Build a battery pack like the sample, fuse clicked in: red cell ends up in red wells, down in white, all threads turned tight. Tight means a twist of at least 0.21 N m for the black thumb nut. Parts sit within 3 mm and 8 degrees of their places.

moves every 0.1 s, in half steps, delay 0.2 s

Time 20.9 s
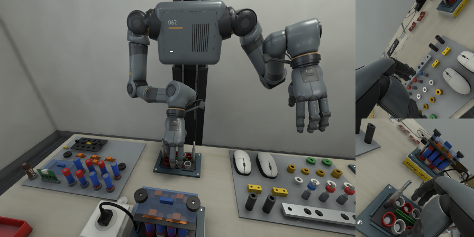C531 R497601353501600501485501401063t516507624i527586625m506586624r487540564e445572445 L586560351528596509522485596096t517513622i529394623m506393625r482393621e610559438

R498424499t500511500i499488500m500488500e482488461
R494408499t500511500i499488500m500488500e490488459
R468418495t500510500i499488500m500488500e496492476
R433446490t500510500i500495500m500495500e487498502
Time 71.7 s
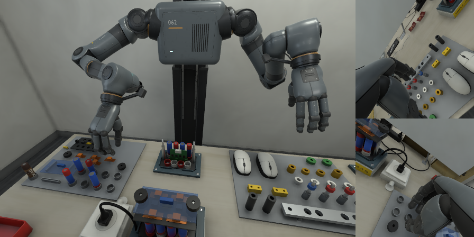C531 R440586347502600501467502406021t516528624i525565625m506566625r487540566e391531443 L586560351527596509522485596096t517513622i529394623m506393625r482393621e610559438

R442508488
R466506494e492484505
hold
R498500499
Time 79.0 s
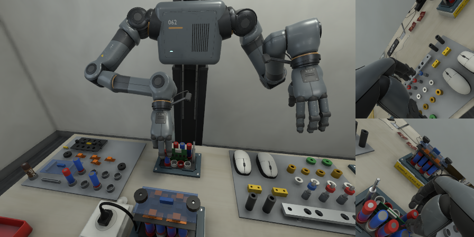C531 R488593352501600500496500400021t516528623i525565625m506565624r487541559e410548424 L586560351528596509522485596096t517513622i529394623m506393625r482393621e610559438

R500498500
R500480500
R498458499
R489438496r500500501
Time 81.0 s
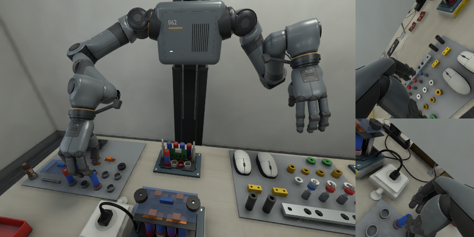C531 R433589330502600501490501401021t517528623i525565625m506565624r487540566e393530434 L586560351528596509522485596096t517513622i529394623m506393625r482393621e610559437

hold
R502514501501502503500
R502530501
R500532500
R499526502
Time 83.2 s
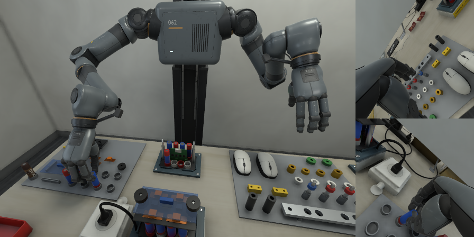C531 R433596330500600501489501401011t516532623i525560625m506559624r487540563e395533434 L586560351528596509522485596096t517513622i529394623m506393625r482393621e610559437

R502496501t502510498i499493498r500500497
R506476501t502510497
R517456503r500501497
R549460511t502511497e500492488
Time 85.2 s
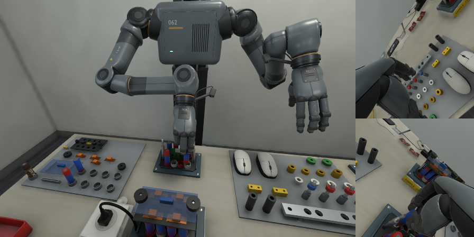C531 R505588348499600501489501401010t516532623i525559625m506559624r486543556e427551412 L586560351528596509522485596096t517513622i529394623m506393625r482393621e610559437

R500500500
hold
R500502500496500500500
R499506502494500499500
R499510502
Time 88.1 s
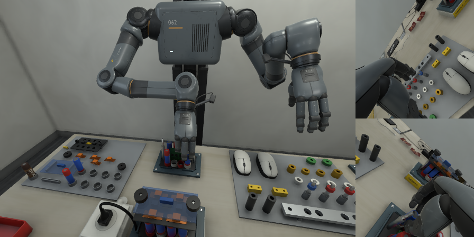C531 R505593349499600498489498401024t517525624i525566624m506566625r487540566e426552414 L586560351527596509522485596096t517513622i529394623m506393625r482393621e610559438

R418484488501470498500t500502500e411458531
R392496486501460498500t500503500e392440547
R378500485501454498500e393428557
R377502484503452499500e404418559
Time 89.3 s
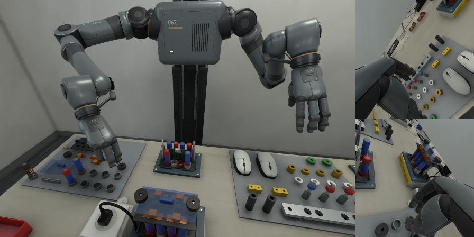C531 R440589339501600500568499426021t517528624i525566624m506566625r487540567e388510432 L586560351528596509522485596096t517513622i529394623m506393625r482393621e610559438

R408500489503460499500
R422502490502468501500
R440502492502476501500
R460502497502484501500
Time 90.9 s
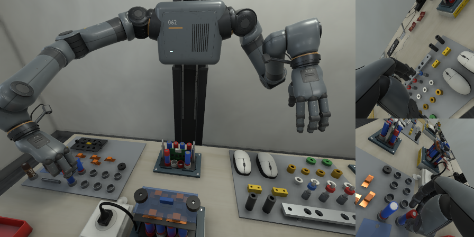C531 R410596334500600501591500458021t517528624i525566624m506566625r487540567e393518424 L586560351528596509522485596096t517513622i529394623m506393625r482393621e610559438

Rt500503500m500498500
Rt500506500i500497501m500495500
Rt500506500m500495500
Rt500506499i500496500m500495500
R500500500t500501500i499493500m500499500
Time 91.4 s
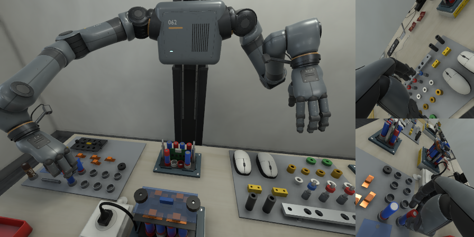C531 R410596334500600501591500458015t517532624i525564625m506562625r487540567e393518424 L586560351528596509522485596096t517513622i529394623m506393625r482393621e610559438

Rt500501499
Rt500504499i500499499m500498499
Rt501510497i500499498m500496498r500500499
Rt501512497i500498498m500495498r500500497
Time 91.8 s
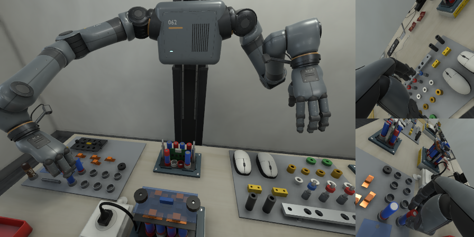C531 R410596334500600501591500458013t516532624i525561626m506561625r487540567e393518423 L586560351528596509522485596096t517513622i529394623m506393625r482393621e610559438

Ri500496499
Rr500500497
Rr500500497
Rr500500497
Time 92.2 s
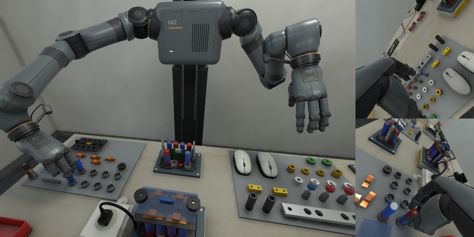C531 R410596334500600501591500458011t517535624i525562625m506561625r487540564e393518423 L586560351528596509522485596096t517513622i529394623m506393625r482393621e610559438

R500498500i500495498r500500497
R500480500500498500500t501510497m500494498r500500497
R500456500500496500500
R500428500500482500500r500501498e495466497
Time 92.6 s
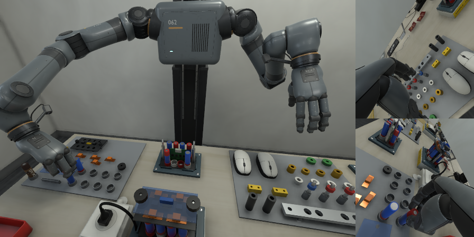C531 R410594334500600501591500459010t517535624i525562624m506561625r487540560e393517424 L586560351528596509522485596096t517513622i529394623m506393625r482393621e610559438

R499406502500464500500
R500390500499452497500t501511497r500501498
R503382499501448498500t501512496i500494498m500494497r500501499
R520386502501446498500r500501499
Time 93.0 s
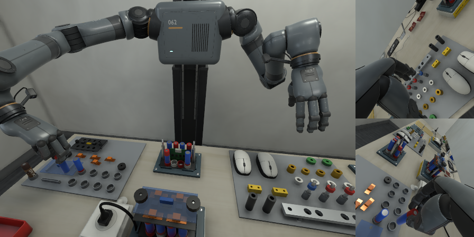C531 R410575334501600500598499481010t517535624i525562624m506561625r487541558e393510421 L586560351528596509522485596096t517513622i529394623m506393625r482393621e610559438

R543402507501444498500r500501499e520466459
R575446510503446499500i500495499
R606490515503446499500
R618520517503444499500
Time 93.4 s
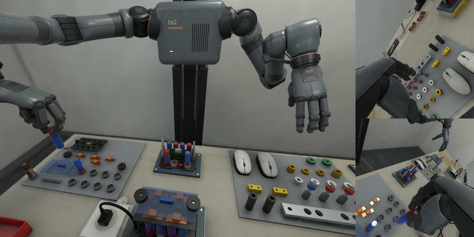C531 R419556335502600501598498521010t517535623i525562624m506561624r486542556e397504413 L586560351528596509522485596096t517513622i529394623m506393625r482393621e610559437

R619530516501446498500
R619532516501446498500e542522458
R618532517502446497500e550518453
R618532517501446498500e558520451
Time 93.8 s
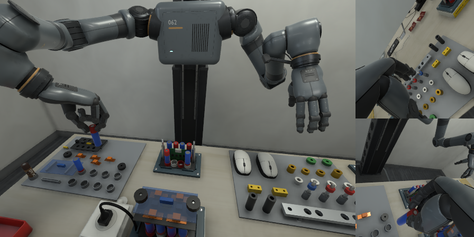C531 R445561340502600503581497559010t517535623i525562625m506561624r486543556e404509405 L586560351528596509522485596096t517513622i529394623m506393625r482393621e610559438

R620532518503448499500e565520450
R620530518503448499500
R618532517501446498500e585506448
R616536516501446498500e591496454
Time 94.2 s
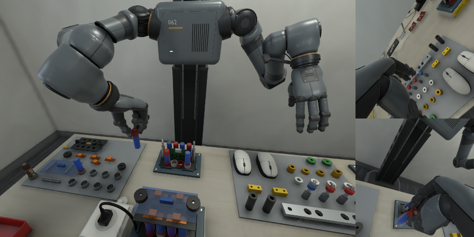C531 R471568344502600505550495586010t517535623i525562625m506561624r486543556e419514394 L586560351528596509522485596096t517513622i529394623m506393625r482393621e610559437

R609542517500450500500e599492457
R588552513500454500500e593500470
R560560508500460500500e579512485
R532558505500472500500
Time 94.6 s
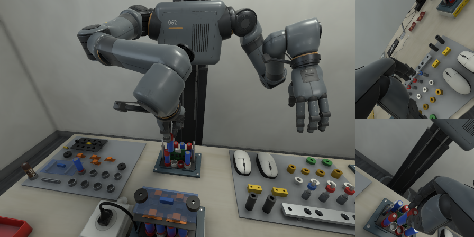C531 R494578348500600506513494599010t517535623i525562625m506561624r486543556e440513385 L586560351528596509522485596096t517513622i529394623m506393625r482393621e610559438

R511548502500482500500
R499530502498490499500
hold
hold
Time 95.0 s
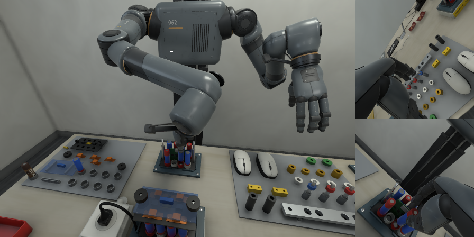C531 R498588349499600506497494600010t517535623i525562625m506561624r486543556e449517385 L586560351528596509522485596096t517513622i529394623m506393625r482393621e610559437

hold
hold
R498502499500504500500
R498504499499508497500
R498504499498510496500
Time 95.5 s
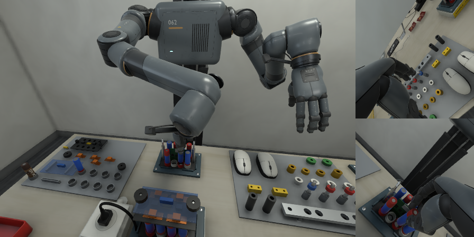C531 R498588349499600506498494600010t517535623i525562625m506561624r486543556e449517385 L586560351527596509522485596096t517513622i529394623m506393625r482393621e610559437

R499504502497510498500
R499506502497506498500
R500508500
R500510500
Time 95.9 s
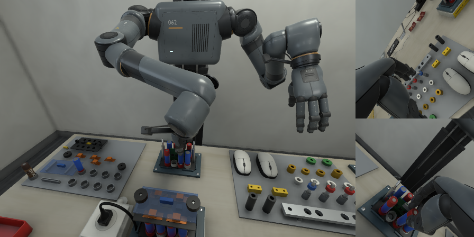C531 R498590349501600504504496600010t517535623i525562625m506561624r486543556e446518386 L586560351528596509522485596096t517513622i529394623m506393625r482393621e610559437

R500512500
R500512500
R500510500
R500510500
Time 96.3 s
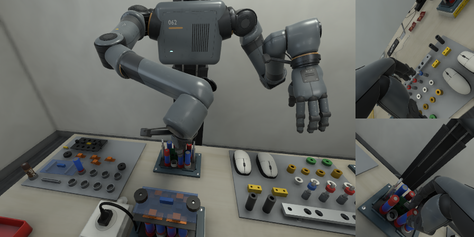C531 R498592349502600504505496600010t517535623i525562625m506561624r486543556e446520386 L586560351527596509522485596096t517513622i529394623m506393625r482393621e610559438

hold
R500502500
hold
hold
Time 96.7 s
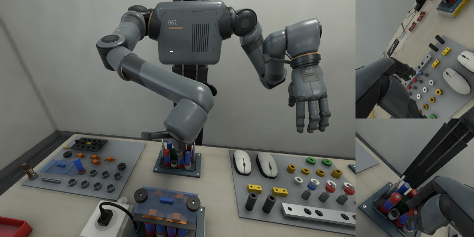C531 R498594349502600504505496600010t517535623i525562625m506561624r486543556e447520386 L586560351528596509522485596096t517513622i529394623m506393625r482393621e610559438

Rt500507498i500496499m500496499
Rt500501500i500499500m500499500
Rt500499500i500501500m500501500
Rt500499500i500502500m500502500
Rt500498500i500503500m500502500
Rt500498500i500503500m500503500
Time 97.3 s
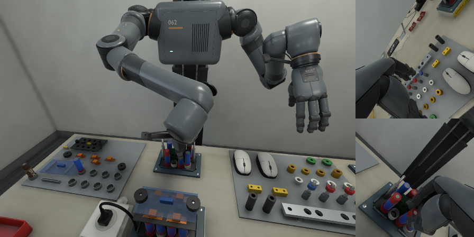C531 R498594349502600504505496600013t517533624i525563625m506562625r486543556e447520386 L586560351528596509522485596096t517513622i529394623m506393625r482393621e610559438

Rt500497500i500504500m500504500
Rm500505500
Ri500504500
Rm500504500
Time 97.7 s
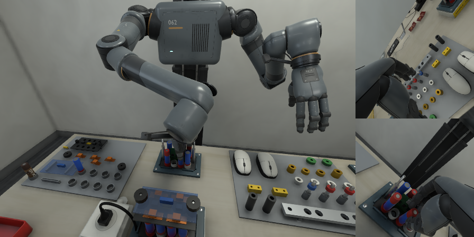C531 R498594348502600504505496600018t517531624i525565624m506564624r486543556e447520386 L586560351528596509522485596096t517513622i529394623m506393625r482393621e610559438

hold
Rm500503501
R499492502
R499470502500502500500i500503501
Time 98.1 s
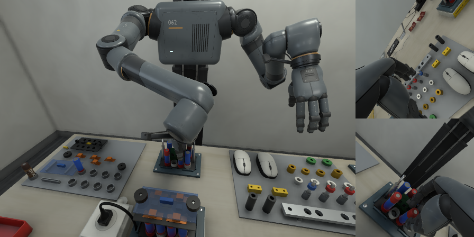C531 R498594348502600504505496600020t517530624i525567624m506566624r486543556e447520386 L586560351528596509522485596096t517513622i529394623m506393625r482393621e610559438

R490450501500510500500i500501501m500501501
R463442499500522500500t500498500i500497500m500498500r500499505e441470504
R436450498500530500500r500497506
R415474498500534500500r500498508
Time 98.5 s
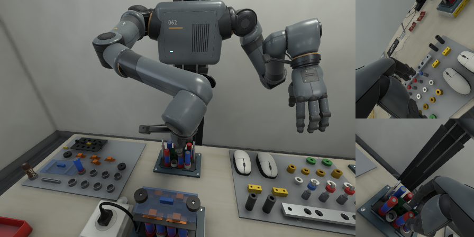C531 R497586348502600503510496599023t517530624i526569625m506568625r486542556e440516386 L586560351527596509522485596096t517513622i529394623m506393625r482393621e610559438

R405496499500536500500m500499500
R402506499499534502500r500500504e424494536
R403510498499534502500e433492537
R403512498502534501500r500500502e441496539
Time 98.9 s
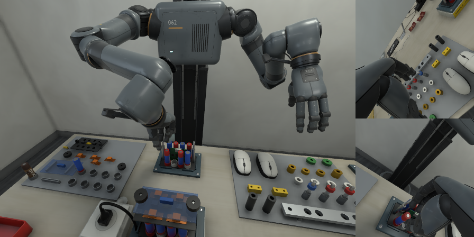C531 R478582348502600502536497593022t517528624i525566625m506566625r487540565e421514393 L586560351527596509522485596096t517513622i529394623m506393625r482393621e610559437

R405510499502534501500e446494540
R403510498499534502500
R402510499499534502500
R402510499500536500500
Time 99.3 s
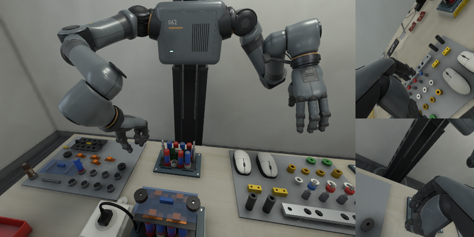C531 R456584347502600502558498581022t517528624i525566625m506566625r487540567e409513402 L586560351527596509522485596096t517513622i529394623m506393625r482393621e610559437

R403510498500536500500
R403510498499534502500e472492530
R405510499501532503500e478490524
R409510499499532502500e481496519
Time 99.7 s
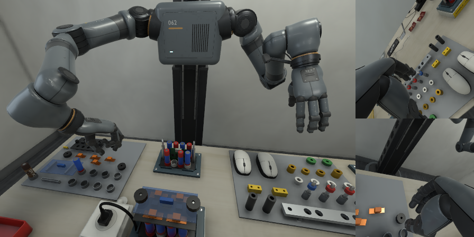C531 R435586346501600501578498562022t517528624i525566625m506566625r487540567e401512410 L586560351527596509522485596096t517513622i529394623m506393625r482393621e610559437

R419510498499528502500e487500518
R436506498499522502500
R456506499500514500500
R479502499500506500500
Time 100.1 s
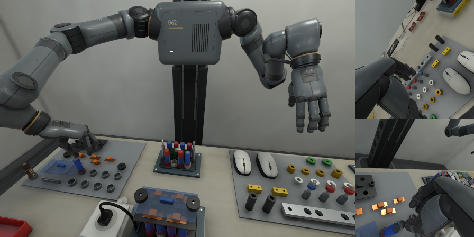C531 R416588345500600501590499543022t517528624i525566625m506566625r487540567e398511413 L586560351528596509522485596096t517513622i529394623m506393625r482393621e610559438

hold
hold
R502500501
R502506501
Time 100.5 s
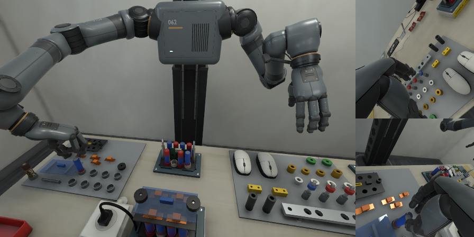C531 R412589345500600501592499539022t517528624i525566625m506566625r487540567e398512414 L586560351528596509522485596096t517513622i529394623m506393625r482393621e610559438

R500520500
R501530498502498501500
R500530500
R502522501
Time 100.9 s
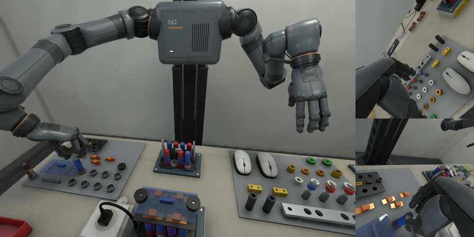C531 R412592345500600501592499540022t517528624i525566625m506566625r487540567e399514412 L586560351528596509522485596096t517513622i529394623m506393625r482393621e610559438

R499510502
hold
hold
hold
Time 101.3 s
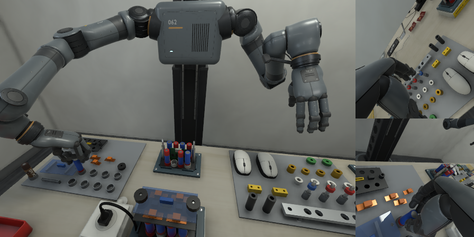C531 R412596345500600502592499540022t517528624i525566625m506566625r487540567e400515412 L586560351528596509522485596096t517513622i529394623m506393625r482393621e610559438

Rt500505500i500495500m500495500
hold
Rt500505500i500495500m500494500
Rt500505500i499495500m500494500
Rt500500499i499494500m500499500
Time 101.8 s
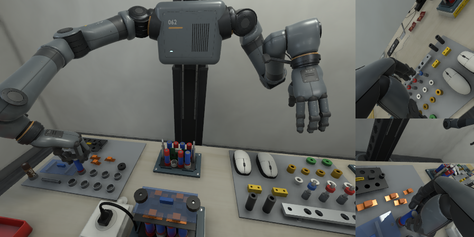C531 R412596345500600502592500540014t517532624i525562625m506562625r487540567e400515412 L586560351528596509522485596096t517513622i529394623m506393625r482393621e610559438

Rt500503499i500499500m500498499
Rt501509498i500498499m500497498r500500498
Rt501512497i500498498m500496498r500500497
Ri500497498
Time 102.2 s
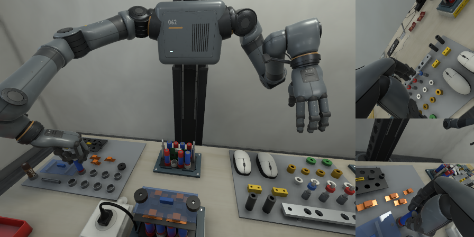C531 R412596345500600502592500540013t516531624i525559625m506560625r487540567e400515412 L586560351528596509522485596096t517513622i529394623m506393625r482393621e610559438

Ri500495498m500495498r500500497
Rm500494498r500500497
hold
Rr500500497
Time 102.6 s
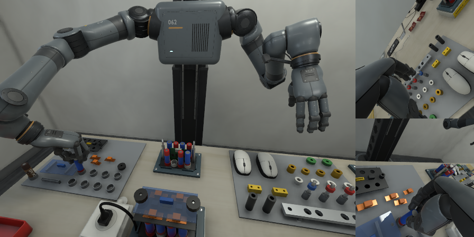C531 R412596345500600502592500540011t517534624i525560624m506560625r487540563e400515412 L586560351528596509522485596096t517513622i529394623m506393625r482393621e610559438

R500492500
R502470501t501510497r500500497
R500442500498496499500r500501497
R499416502500488500500t501511497i500494498e487458506
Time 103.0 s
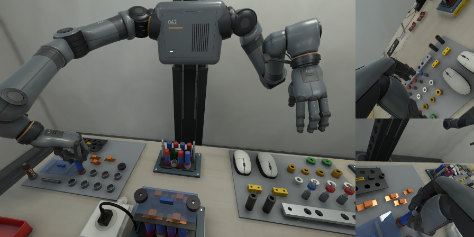C531 R412594345500600502592499540010t517533624i525560624m506560625r487540560e399514413 L586560351528596509522485596096t517513622i529394623m506393625r482393621e610559438

R500398500500480500500m500493497e492452498
R500386500501476498500t501512496i499493498r500501499e496454500
R512386500501476498500e499458495
R538396502501476498500r500502499e501462494
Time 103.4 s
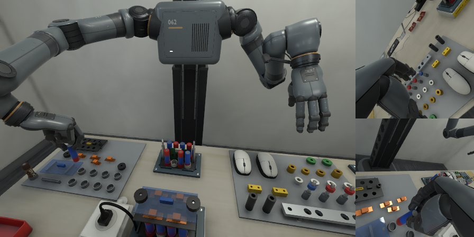C531 R412575345500600501587500550010t517533624i525560624m506560625r487541557e397504414 L586560351528596509522485596096t517513622i529394623m506393625r482393621e610559438

R568418504503476499500e504472489
R596448504503476499500e511486481
R615476504503476499500e518496471
R623488504501476498500e522500467
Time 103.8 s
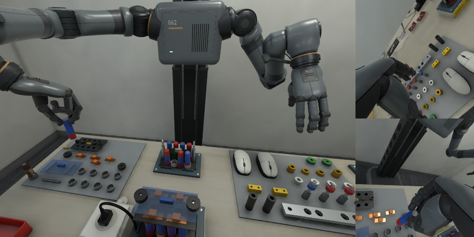C531 R423554346501600501576499565010t517533623i525560624m506560625r486543556e398498412 L586560351528596509522485596096t517513622i529394623m506393625r482393621e610559438

R623492504501476498500
R622492506501476498500
R621490505501476498500
R622492506501476498500e552506452
